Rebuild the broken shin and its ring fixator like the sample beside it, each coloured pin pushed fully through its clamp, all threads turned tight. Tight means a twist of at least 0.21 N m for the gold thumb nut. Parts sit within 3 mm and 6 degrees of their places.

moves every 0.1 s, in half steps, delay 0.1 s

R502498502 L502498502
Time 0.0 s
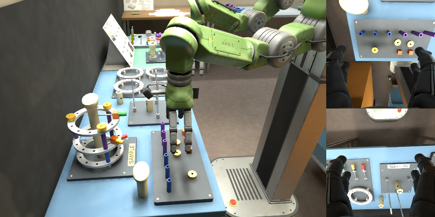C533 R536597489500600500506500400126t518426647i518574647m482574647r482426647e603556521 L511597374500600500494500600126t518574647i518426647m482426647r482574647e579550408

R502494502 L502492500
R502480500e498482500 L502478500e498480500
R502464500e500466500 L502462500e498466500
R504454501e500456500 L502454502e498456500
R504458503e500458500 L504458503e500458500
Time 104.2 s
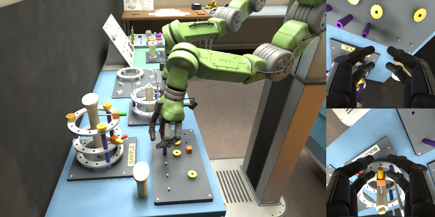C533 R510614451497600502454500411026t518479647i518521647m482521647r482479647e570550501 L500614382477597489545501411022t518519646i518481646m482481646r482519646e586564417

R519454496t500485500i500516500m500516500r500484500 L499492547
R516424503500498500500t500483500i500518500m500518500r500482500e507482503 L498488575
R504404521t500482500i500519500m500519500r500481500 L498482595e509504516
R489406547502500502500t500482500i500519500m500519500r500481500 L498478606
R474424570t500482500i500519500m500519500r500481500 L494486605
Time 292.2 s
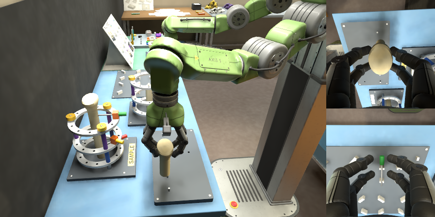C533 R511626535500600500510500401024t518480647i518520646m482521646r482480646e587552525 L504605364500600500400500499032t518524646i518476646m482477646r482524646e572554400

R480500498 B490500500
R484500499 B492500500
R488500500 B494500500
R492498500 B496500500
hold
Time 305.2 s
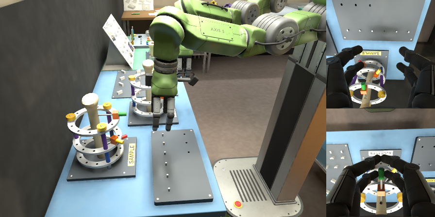C533 R519597466497600500507500400000t518495646i518508646m482514647r482489647e586545505 L499594384492600499508500400069t518543646i518457647m482457647r482543646e578541409

R469498500
R473498501
R482500500
R490498500t500502499
hold
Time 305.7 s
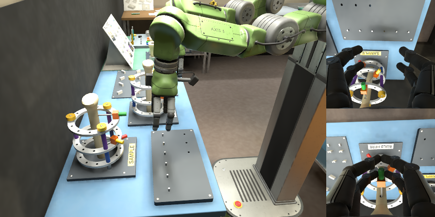C533 R512597465497600500507501400000t518495646i518508646m482514647r482489647e581543503 L499594384492600499508500400069t518543646i518457647m482457647r482543646e578541409

R502498502
hold
hold
Rt500499499i500500499m500496498r500504498
R502496502t500492500i500507500m500501499r500498499
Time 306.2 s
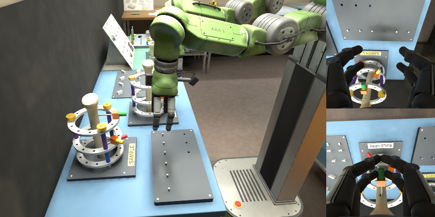C533 R512597465497600500507500400000t518494646i518508646m482514647r482488647e581543503 L500594384491600499508500400069t518543646i518457647m482457647r482543646e578541409

Rt500486501i500513501m500506500r500493500
Rt500487501i500513501m500506500r500492500
Ri500508501
hold
R504498501
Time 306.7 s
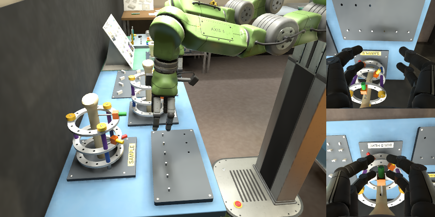C533 R512597465497600500507500400024t518480646i518520647m482519646r482481647e581543503 L499594384492600499508500400069t518543646i518457647m482457647r482543646e578541409

R510490502
R518476503t500498500i500502500m500502500r500498500
R519462526t500493500i500507500m500508500r500492500
R512454555500500502500t500488500i500513500m500513500r500487500
R496462583t500484500i500517500m500517500r500483500
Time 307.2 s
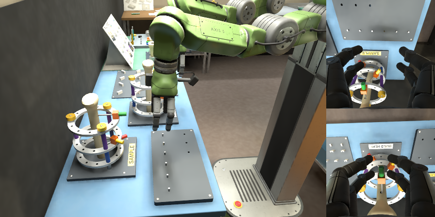C533 R514591468497600500507500400032t518475646i518524647m482524647r482476647e584541506 L499594384492600499508500400069t518543646i518457647m482457647r482543646e578541409

R481474598t500484500i500517500m500517500r500483500
R471486604502500500500
R466490603502500502500
R464494601
R464494601500500502500
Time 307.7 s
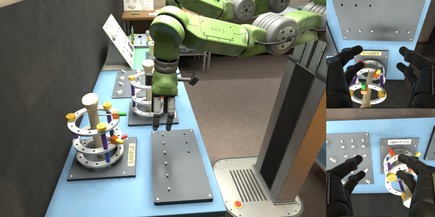C533 R508586493495600500507500400069t518458647i518542647m482542647r482458647e583541514 L499594384492600499508500400069t518543646i518457647m482457647r482543646e578541409

R464494601
R464494601501500504500
R464496601
R464498601
R464500601502500502500
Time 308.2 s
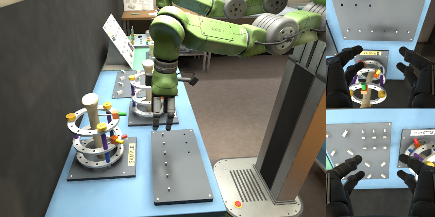C533 R498585519494600499507500400069t518457647i518543647m482543647r482457647e576541522 L500594384491600499508500400069t518543646i518457647m482457647r482543646e578541409

R464504599501500504500
R466518593
R469530586
R481536557502500502500
R493536525
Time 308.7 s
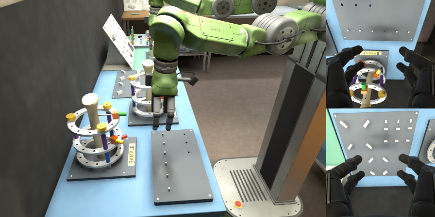C533 R488590543493600499507500400069t518457647i518543647m482543647r482457647e568541531 L499594384491600499508500400069t518543646i518457647m482457647r482543646e578541409

R502524502
hold
R503500496500500502500
hold
hold
